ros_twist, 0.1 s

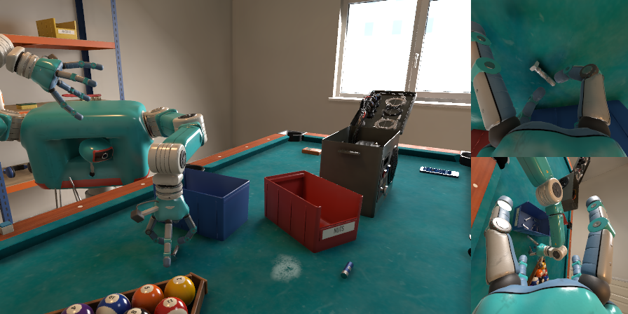R 448 116 375, -19 87 -45, 88 36 31, 126, tips 0 -73 123, 72 0 123, 0 72 123, -72 0 123. L 649 315 27, -1 -1 -100, -9 -100 1, 24, tips 0 19 111, 96 0 108, 0 -19 111, -96 0 109. Camera 1338 349 433, -95 17 -27, 17 99 0

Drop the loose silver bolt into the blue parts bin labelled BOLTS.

right_twist: {linear: {x: 0.000, y: 0.000, z: 0.000}, angular: {x: 0.00, y: 0.00, z: 0.00}}
right_gripper: {position: 0.126}
right_thumb: {thumb_x: 0.000, thumb_y: 0.000, thumb_z: 0.000}
right_index: {index_x: 0.000, index_y: 0.000, index_z: 0.000}
right_middle: {middle_x: 0.000, middle_y: 0.000, middle_z: 0.000}
right_ring: {ring_x: 0.000, ring_y: 0.000, ring_z: 0.000}
left_twist: {linear: {x: 0.022, y: 0.017, z: 0.007}, angular: {x: -0.01, y: -0.03, z: -0.28}}
left_gripper: {position: 0.025}
left_thumb: {thumb_x: 0.000, thumb_y: 0.000, thumb_z: 0.000}
left_index: {index_x: 0.000, index_y: 0.000, index_z: 0.000}
left_middle: {middle_x: 0.000, middle_y: 0.000, middle_z: 0.000}
left_ring: {ring_x: 0.000, ring_y: 0.000, ring_z: 0.000}
